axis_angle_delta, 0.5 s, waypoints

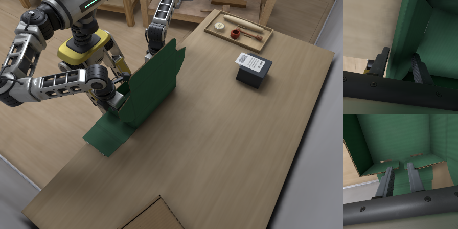R 447 -278 977, 1 13 -99, 100 -2 1, 26. L 446 -16 943, 0 -7 -100, -2 -100 7, 44. Base. Camera 886 -568 1696, -30 45 -84, 84 55 0

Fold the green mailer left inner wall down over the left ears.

right position: -0.1 0.0 -1.0; rotation: -0.26 0.93 0.25 0.9; gripper: 2.8
left position: 0.0 0.5 -1.2; rotation: 1.00 0.04 0.00 4.0; gripper: 4.4
base: 0.0 0.0 0.0
